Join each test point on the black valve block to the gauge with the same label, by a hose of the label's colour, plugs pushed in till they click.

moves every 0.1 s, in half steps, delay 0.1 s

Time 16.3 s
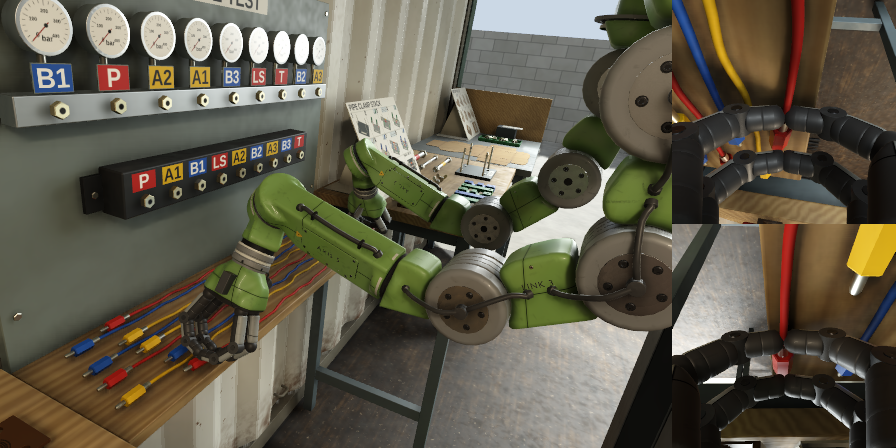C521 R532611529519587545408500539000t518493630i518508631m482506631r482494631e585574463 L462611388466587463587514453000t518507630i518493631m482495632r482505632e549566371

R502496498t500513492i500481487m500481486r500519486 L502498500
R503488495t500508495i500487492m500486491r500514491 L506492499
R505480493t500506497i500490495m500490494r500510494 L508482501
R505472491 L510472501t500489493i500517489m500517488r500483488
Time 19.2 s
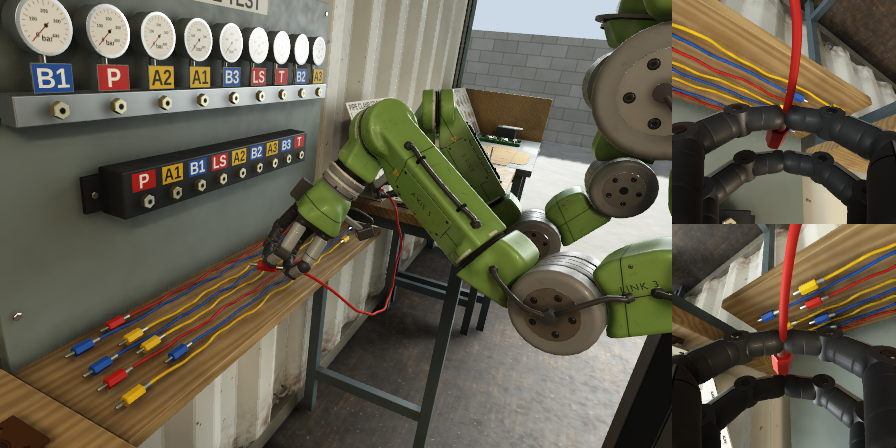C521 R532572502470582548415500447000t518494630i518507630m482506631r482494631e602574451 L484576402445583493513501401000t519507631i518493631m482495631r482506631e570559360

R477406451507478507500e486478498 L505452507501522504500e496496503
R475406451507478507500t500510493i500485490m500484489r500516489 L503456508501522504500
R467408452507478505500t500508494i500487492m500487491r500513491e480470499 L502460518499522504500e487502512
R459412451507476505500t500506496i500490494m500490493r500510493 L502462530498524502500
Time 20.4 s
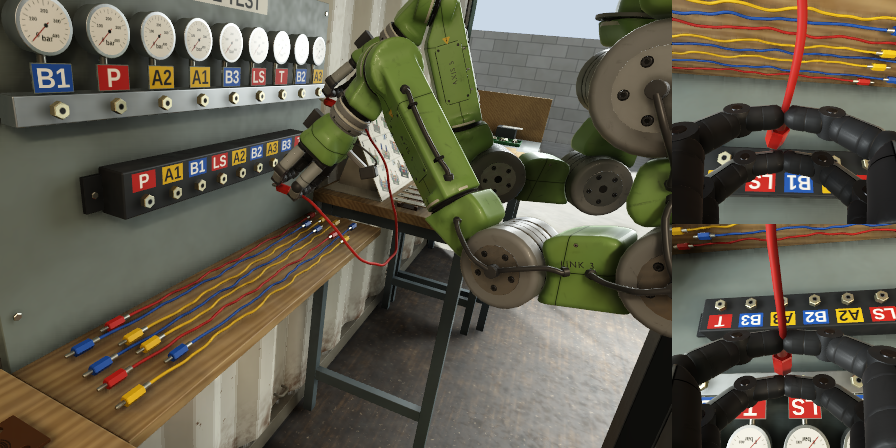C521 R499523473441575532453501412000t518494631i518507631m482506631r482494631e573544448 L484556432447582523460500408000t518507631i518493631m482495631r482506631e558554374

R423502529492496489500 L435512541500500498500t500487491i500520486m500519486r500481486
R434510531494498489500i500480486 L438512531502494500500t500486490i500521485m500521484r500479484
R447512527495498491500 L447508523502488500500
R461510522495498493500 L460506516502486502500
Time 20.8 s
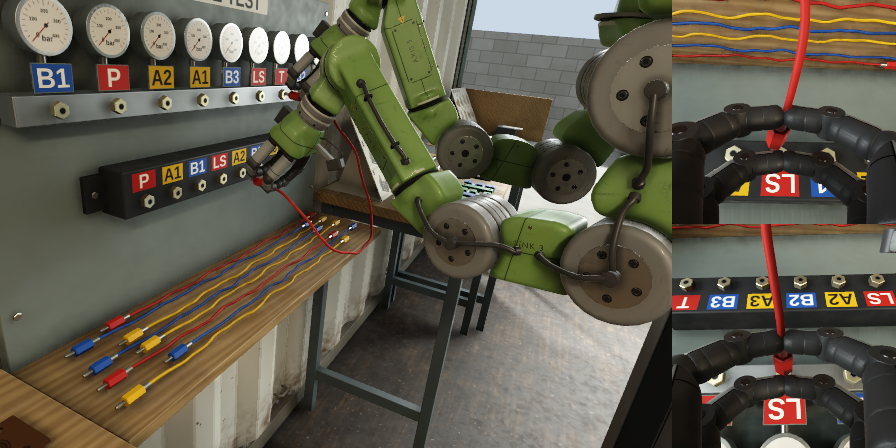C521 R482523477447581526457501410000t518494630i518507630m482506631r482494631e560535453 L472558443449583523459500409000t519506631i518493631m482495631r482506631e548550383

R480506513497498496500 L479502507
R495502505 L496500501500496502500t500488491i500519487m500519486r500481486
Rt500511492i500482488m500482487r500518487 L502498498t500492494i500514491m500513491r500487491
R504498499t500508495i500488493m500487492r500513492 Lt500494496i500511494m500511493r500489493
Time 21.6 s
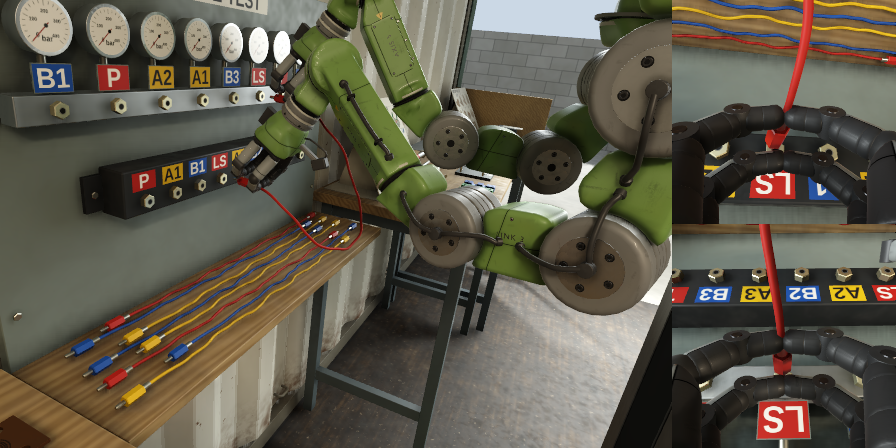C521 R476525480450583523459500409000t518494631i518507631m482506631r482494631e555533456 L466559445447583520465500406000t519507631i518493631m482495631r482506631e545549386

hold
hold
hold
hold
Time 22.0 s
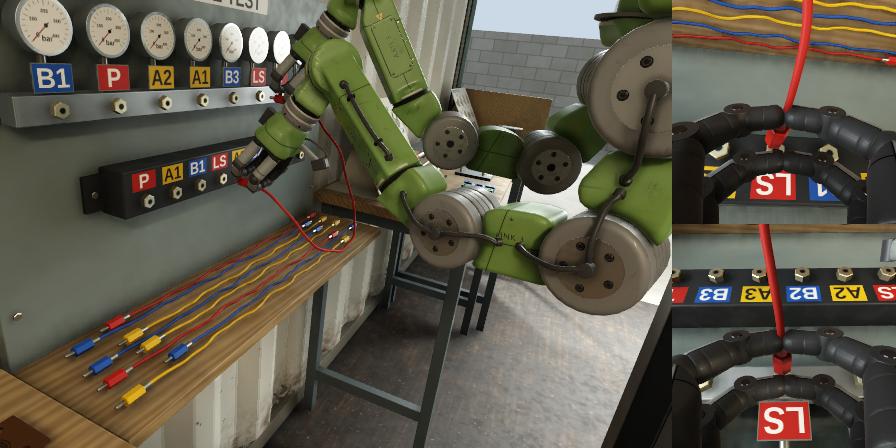C521 R476525480450583523458500409000t518494631i518507631m482506631r482494631e555533456 L466560445447583520465500406000t519507631i518493631m482495631r482506631e545549386

R502498500
hold
hold
hold
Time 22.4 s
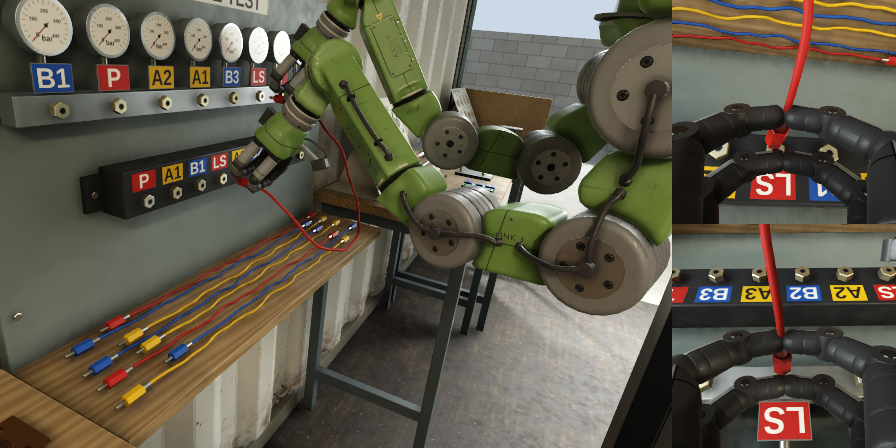C521 R476525480450583523458500409000t518494631i518507631m482506631r482494631e555533456 L466560445447583520465500406000t519507631i518493631m482495631r482506631e545549386

hold
hold
R498498500497500496500 L498500500500494498500
R494496503495500493500 L494500503499490496500
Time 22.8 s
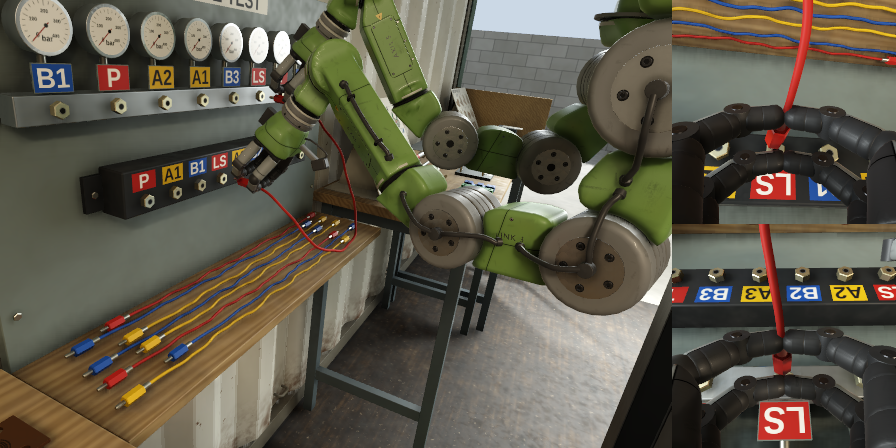C521 R476525480450583523458500409000t518494631i518507631m482506631r482494631e555533456 L466560445447583520465500406000t519507631i518493631m482495631r482506631e545549386

R491496505 L492500503499486494500
R491498505e494488503 L492500503497486494500e489492510
R492500503e496494503 L492500503e486490514
R494498503e494498503 L490500503e487492510
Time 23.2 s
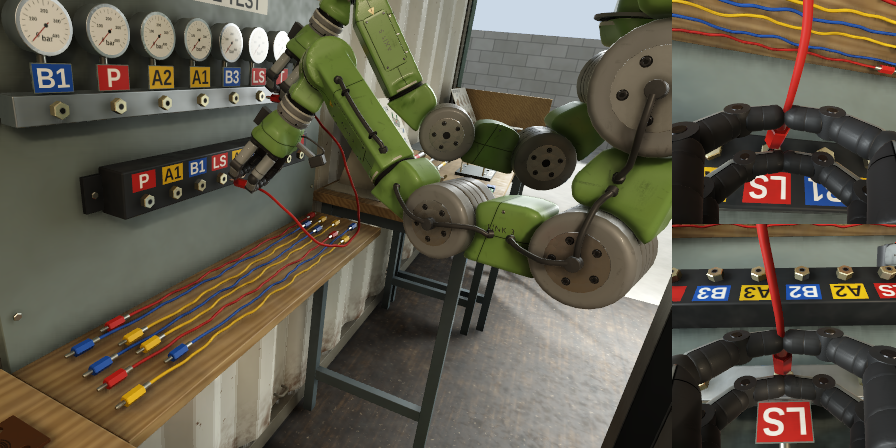C521 R474525481453586521458500409000t518494631i518507631m482506631r482494631e554529457 L464560446449585514474500404000t519507631i518493631m482495631r482506631e542547389

R496498503e492500503 L490498503e487494506
R496496501e494496503 L492498503e489496506
R494498501 L494498503e491496505
R494498503 L494498503e492496503
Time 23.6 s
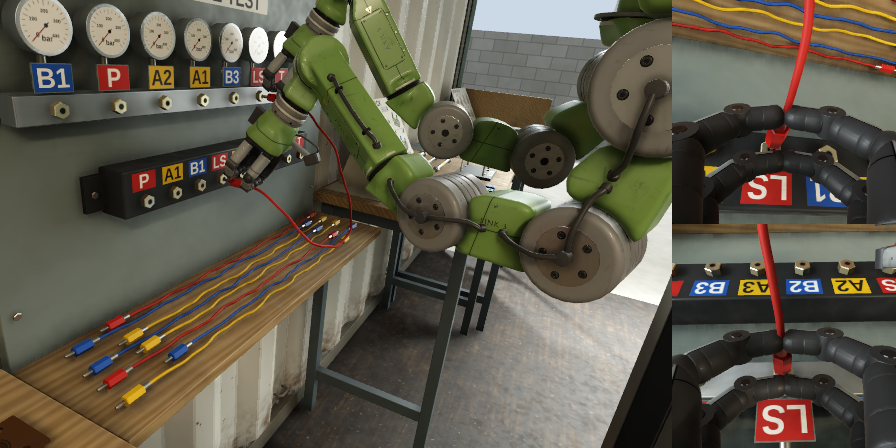C521 R472525482453585521458499409000t518494631i518507631m482506631r482494631e553529458 L462560447449585513475500403000t519507631i518493631m482495631r482506631e540546391

R495500505 L494498503e492494503
R493500505t500507495i500489493m500489493r500511493 L494498503
R491500507t500508494i500487492m500487491r500513491 L492498503500502500500t500492495i500512492m500512492r500488492
R491502507t500510494i500485491m500485490r500515490 L489500506500506500500t500491494i500514491m500514491r500486491
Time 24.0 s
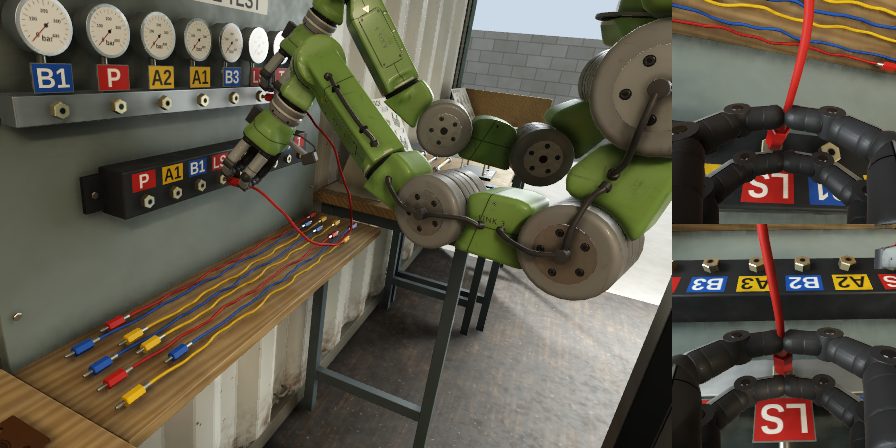C521 R471525482452585521458499409000t518494630i518507630m482506631r482494631e552528458 L461560447449585513475500403000t519507631i518493631m482495631r482506631e540545391

R491502505t500511493i500484489m500483488r500517488 L485502506500506500500t500490493i500516489m500515489r500484489
R493504505t500512492i500482488m500481487r500519487 L485504506500506500500t500489492i500518488m500517487r500483487
Rt500513491i500480486m500480485r500520485 Lt500487492i500519487m500519486r500481486
Lt500486490i500521485m500521484r500479484
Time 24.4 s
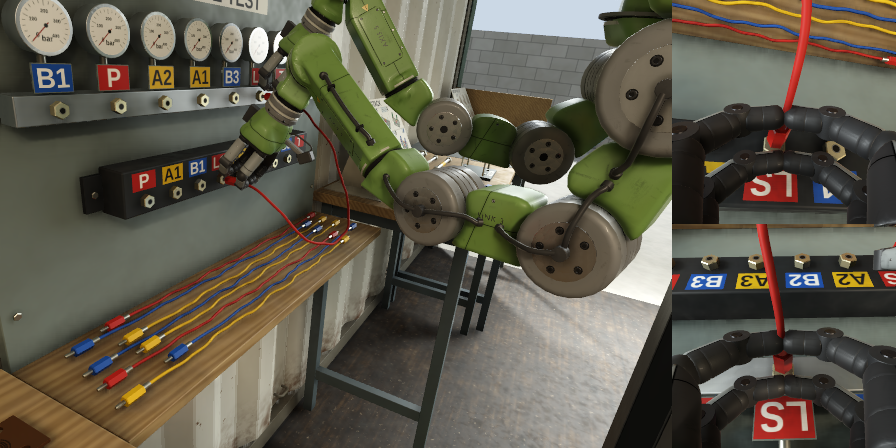C521 R470525483452585521459499409000t518494630i518506630m482506631r482494631e551528458 L459560448450585515471500404000t519507630i518493631m482495631r482506631e538545392

hold
hold
Lt500487491m500520485r500480485
hold
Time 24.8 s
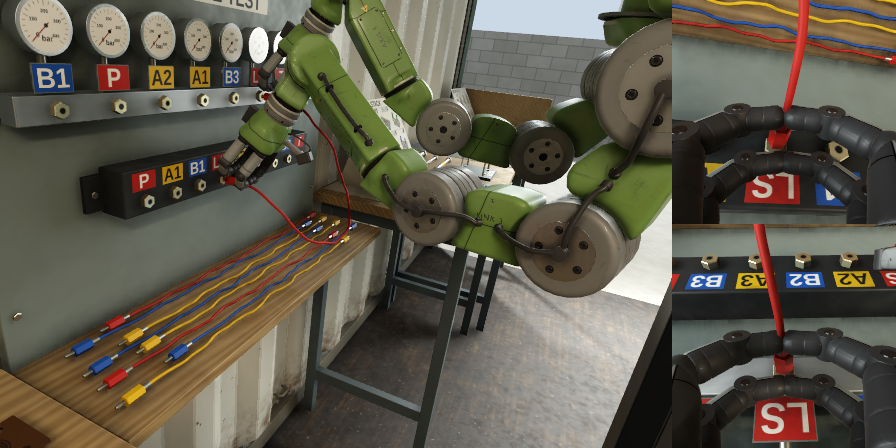C521 R470525483452585521458499409000t519494630i518506630m482506631r482494631e551528459 L459561448450585516470500405000t519506630i518493630m482495631r482505631e538545392

hold
hold
R492502503502502500500 L492500503500510502500
R491502505t500517487i500475480m500474478r500526478 L491500505500520502500t499482487i500526479m500526478r500474478
R487502508500502500500t500518486i500474479m500473476r500527476 L485502506500520500500t499481486i500527478m500527477r500473477
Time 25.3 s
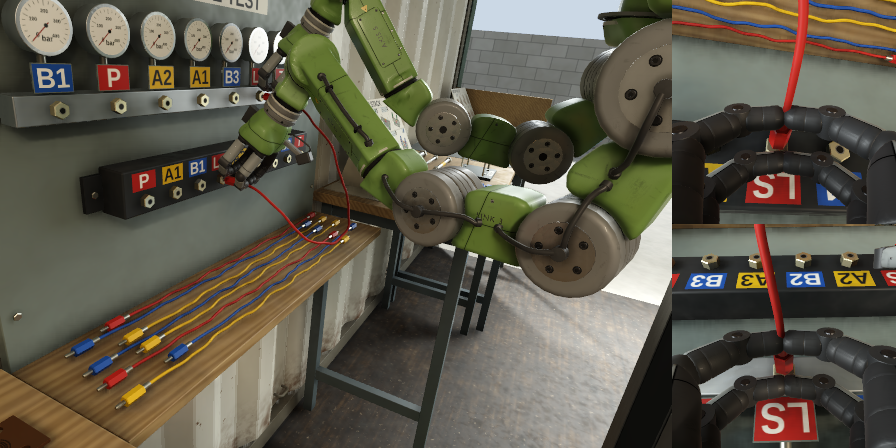C521 R470525483452585522458500409000t519494630i518506630m482506631r482494631e551528458 L459561448450585517468500405000t519506630i518493630m482495631r482505630e538545391

R483506510500502500500i500473479m500472476r500528476 L481502507500516500500i500528477m500527476
R480510513 L475504509500510502500t500482486
R478512515 L471506510
R478512517 L473508510i500528478
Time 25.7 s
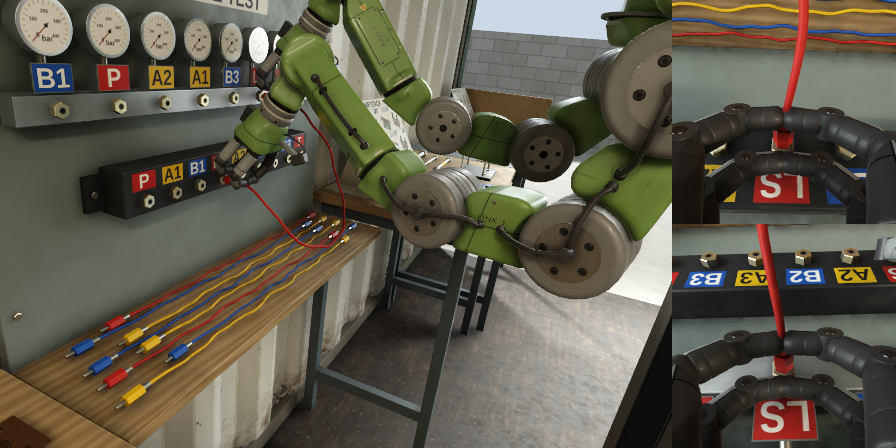C521 R469525483452585522457499410000t519494629i518506629m482505630r482495630e550528459 L459560449453585523457500410000t518506629i518493630m482495631r482505630e537545390

L475506509500500500500
hold
L477506507
hold
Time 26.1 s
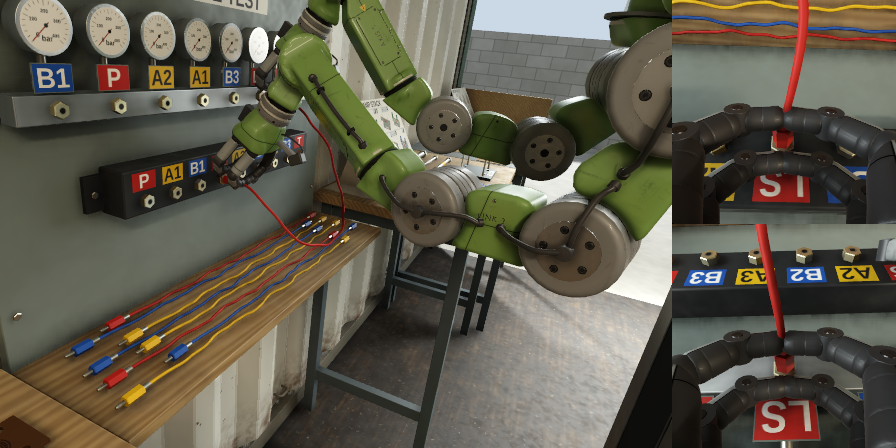C521 R469525484452585522457499410000t519495629i518506629m482505630r482495630e550528459 L458560449453585523457500410000t518506629i518493630m482495631r482505630e536544391

R483508510t500518488
hold
L481506507
hold
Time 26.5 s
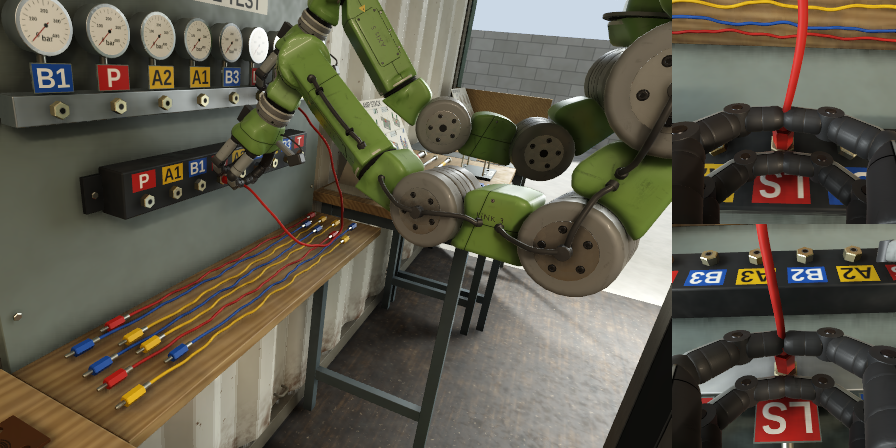C521 R469525484452585522457499410000t519495629i518506629m482505630r482495630e550528459 L458561449453585523457500410000t518506629i518493630m482495631r482505630e536545391

hold
hold
R479508511
R477508509
R477508511
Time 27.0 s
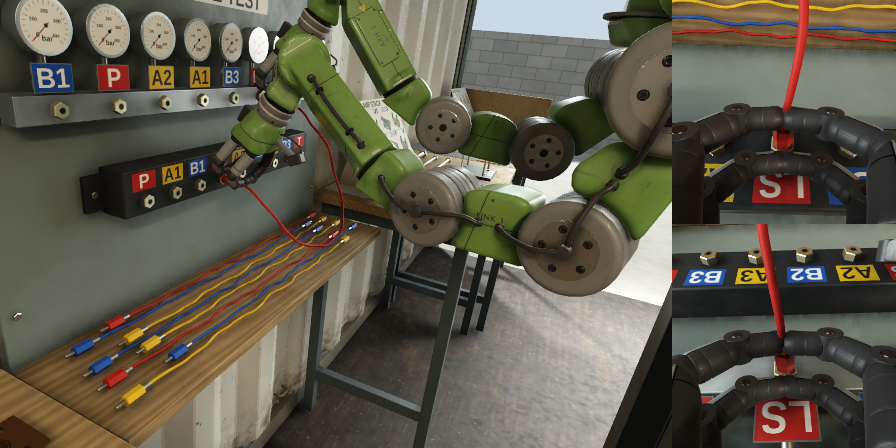C521 R469525484452585522457500410000t519494629i518506629m482505630r482495630e549528459 L458561449453585523457500410000t518506629i518493630m482495631r482505630e536545391

R479510511t500518487
hold
hold
hold
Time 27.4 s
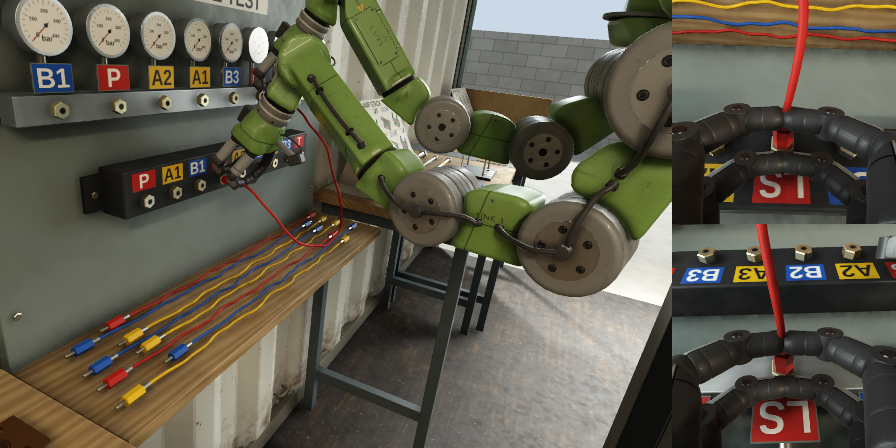C521 R468525484452585522457499410000t519495629i518506629m482505630r482495630e549527459 L458561449453585523457500410000t518506629i518493629m482495631r482505630e536545391

hold
hold
hold
R495502505t500515489i500476482m500476480r500523480 L492502503t500485489i500525482m500524480r500476480
R504498499t500502496i500491493m500492491r500508491 L502500500t500497496i500510492m500508491r500492491
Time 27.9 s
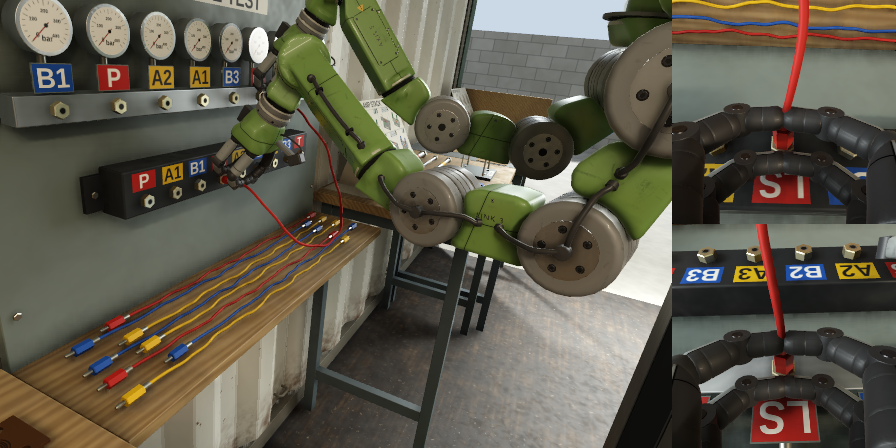C521 R468525484452585522457499410000t519494629i518506629m482505630r482495630e549527459 L458561449453585523457500410000t518506629i518493629m482495631r482505630e536545391

R504498499t500487501i500510500m500511499r500488499 L502500500t500513502i500490500m500489499r500511499
R506494499t500482501i500518501m500519501r500481501 L502498500t500518501i500483501m500481500r500519501
R514482498t500482503i500520503 L509484495t500518502i500481502
R523474491500500502500t500491502i500512502 L521474489t500509501i500488502
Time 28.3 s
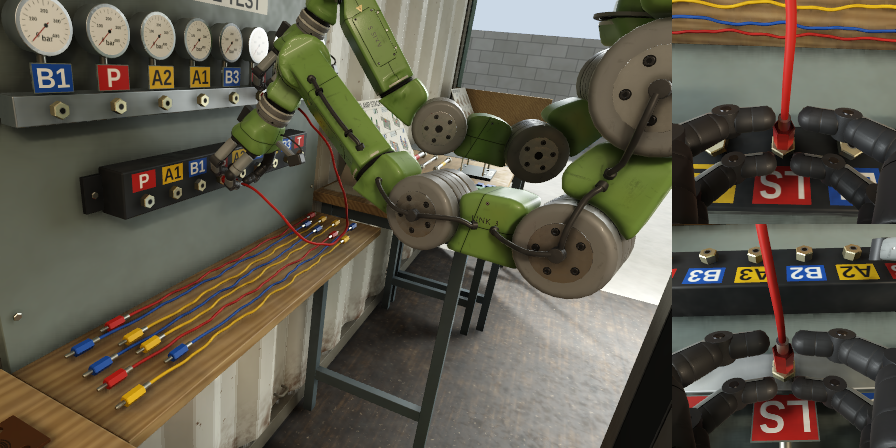C521 R468525484453585522457500410021t519480630i518517629m482517630r482483629e550527458 L457561450453585523457500410021t518520631i518483630m482483630r482517630e537545390

R538472483503500506500t500498501i500504501 L534472481503500504500t500502500i500496500
R552478479505500509500 L545476476t500499500
R571480470506500513500t500501499e558524478 L562478465501500504500e513508490
R588482466508500515500e541512486 L579476457503500506500e553520462
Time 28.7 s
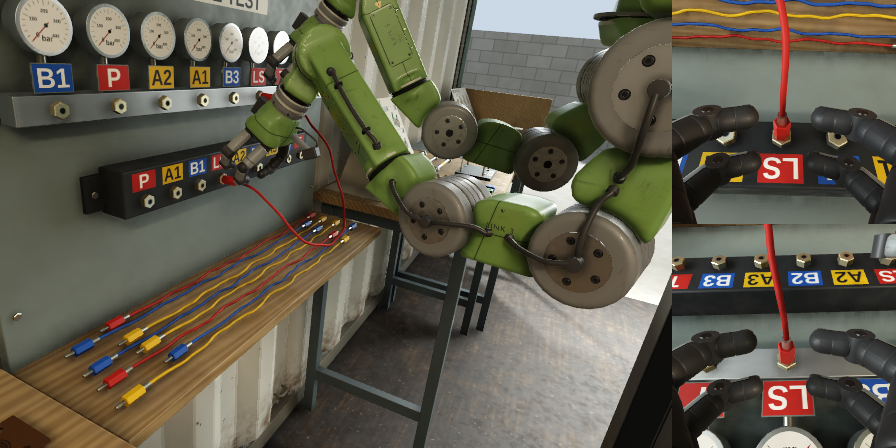C521 R477520481448582524457500410033t519475631i518524631m482524631r482476630e555529457 L465555445451584524457500410033t518525631i518476630m482476630r482524631e541546387

R603488468508502517500 L592476447503500508500
R608496475508504517500 L593476439503498508500
R608514495506508511500e614534480 L579480425503494506500e534514471
R601532518503512506500 L559486411501490504500
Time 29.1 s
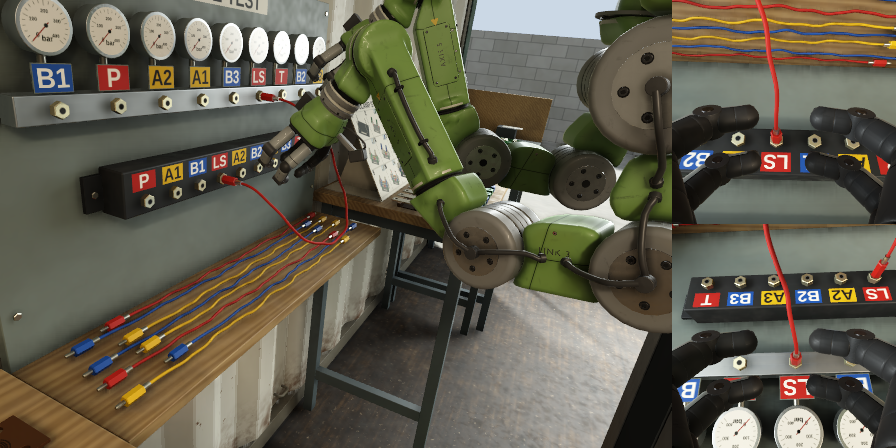C521 R498518475439573530456499410033t519476630i518524631m482524631r482476630e569539451 L483550434446580526457501410032t518524631i518476630m482476630r482524631e554551378

R590546538500516500500 L531496399500486500500
R582556551499518496500 L506504392498484498500e535502443
R575562558499518496500 L485508389497482496500e528494452
R573564559497518494500 L477514388497480494500
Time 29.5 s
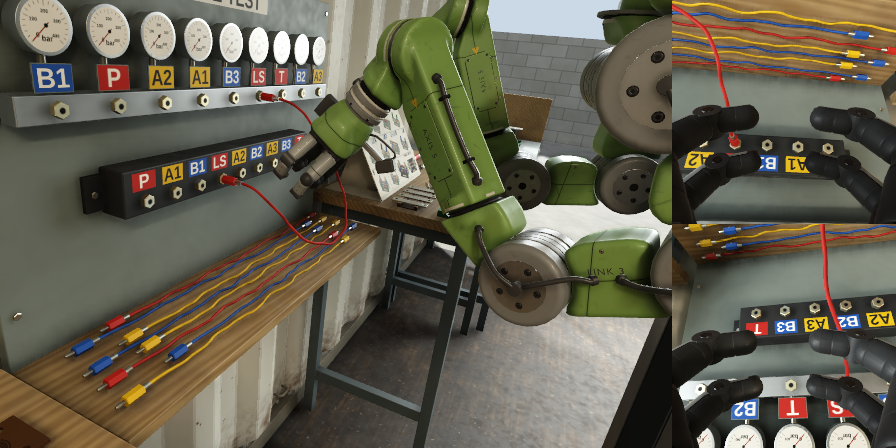C521 R516528484441572536446499416033t519476630i518524631m482524631r482476630e589548451 L488549413444580521466501406032t518524631i518476630m482476630r482524631e562556367

R571566559497518494500e563536502 L473518391497478494500
R569570559497518494500 L474524395497476494500
R564576554495518493500 L474542401497476494500
R555582549495520493500 L476560410497476494500
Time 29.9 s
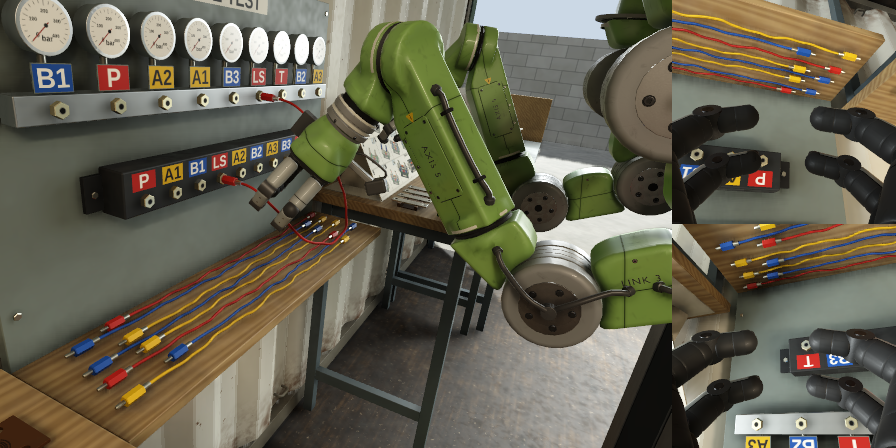C521 R531542496448575541436499423033t519476630i518524631m482524631r482476630e601557451 L483554390445582512481501402032t518524631i518476630m482476630r482524631e565557360

R546592544495520493500 L478580426497478492500
R538596539493518493500 L480592442499478492500
R529600532491518491500 L484600456499478492500
R522604527491518491500 L487604465499480494500
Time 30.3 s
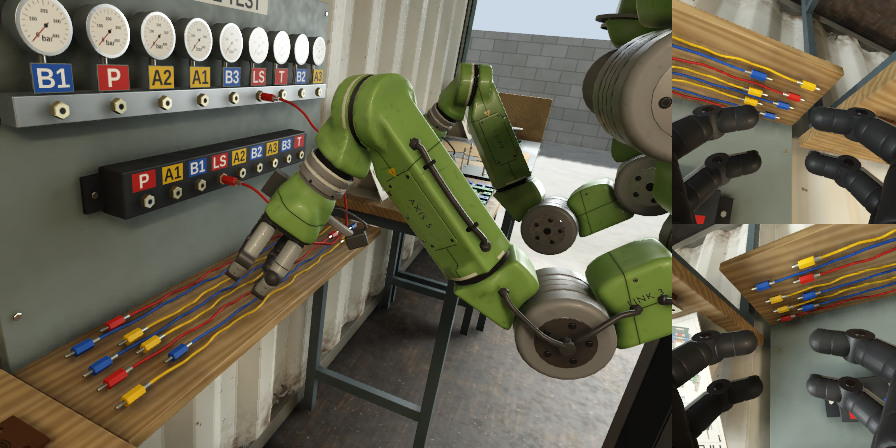C521 R540562505458580544427498432033t519476630i518524631m482524631r482476630e609567450 L478571375448586503497501400032t518524631i518476630m482476630r482524631e568564357

R517606524491518491500e513520492 L486606472499478494500e519530493
R513606522491520491500 L480604474499474494500
R505606520491524493500 L471590480499468494500
R494600517491528495500 L462570485499464496500
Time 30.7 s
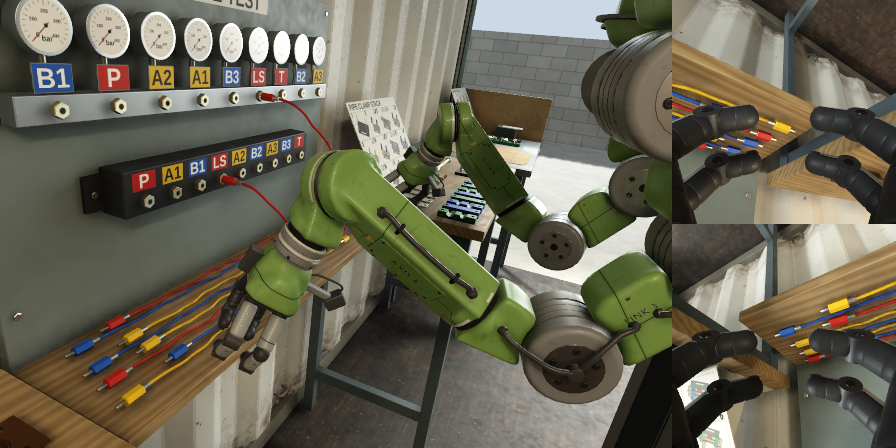C521 R543585511470585543418499443033t519476630i518524631m482524631r482476630e614574447 L474594369453588494514500401032t518524631i518476630m482476630r482524631e571571356

R482582513494532497500 L455546492500462498500
R471562508496536499500 L453528496500462500500
R464536503498538500500 L452512501498462502500
R460520499498538502500 L452502503498462502500
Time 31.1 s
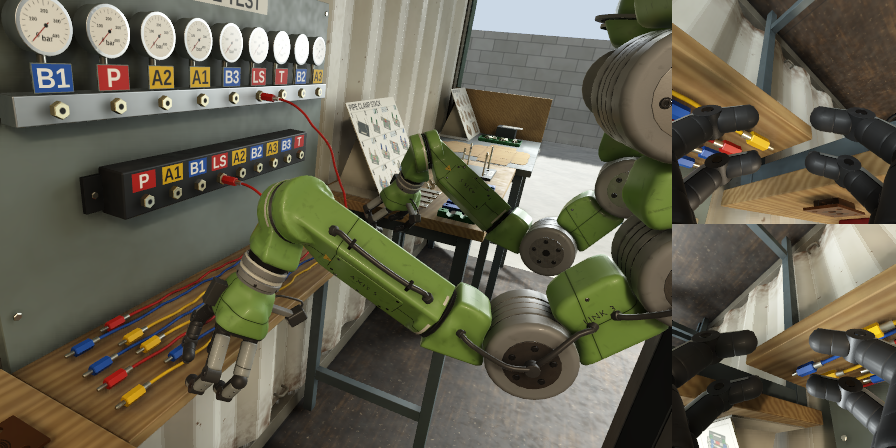C521 R539601514482588544406499465033t519476630i518524631m482524631r482476630e611578449 L464603367458589481541500409032t518524631i518476630m482476630r482524631e562573359

R455506496501538504500 L450496505498462502500
R451500497501538504500 L450496505500462502500
R449498495501538504500 L448496505500462502500
R449496495501538504500 L450498503498462502500
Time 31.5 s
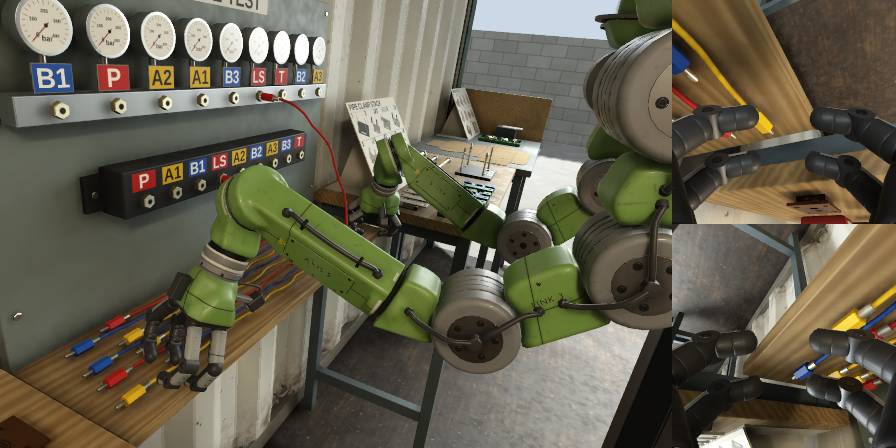C521 R529603513494588548400497493033t519476630i518524631m482524631r482476630e600576453 L453603368464588469565500424032t518524631i518476630m482476630r482524631e548570364

R451496495503538504500 L456496504498466502500
R453496496503536504500 L466496503500474502500
R459496497501532504500 L482496500500484502500
R467496496501526504500
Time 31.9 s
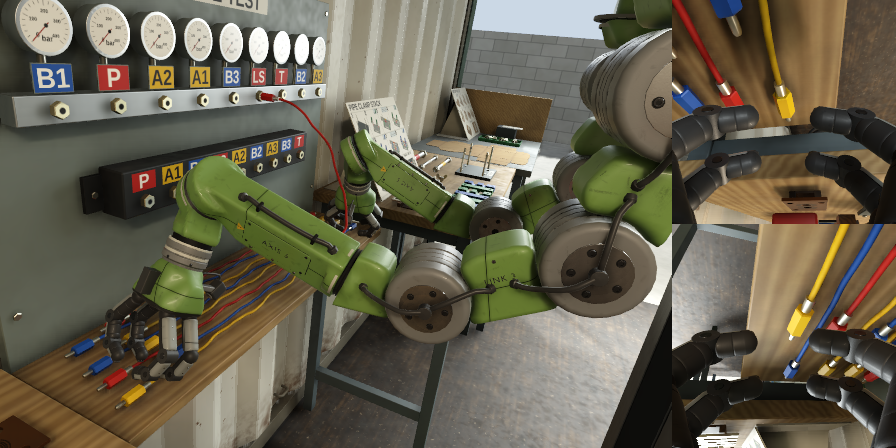C521 R518603512505587549402495520033t519476630i518524631m482524631r482476630e586572456 L445603368472588461580500441032t518524631i518476630m482476630r482524631e535564368

R481496496501516504500
R496498499
hold
hold
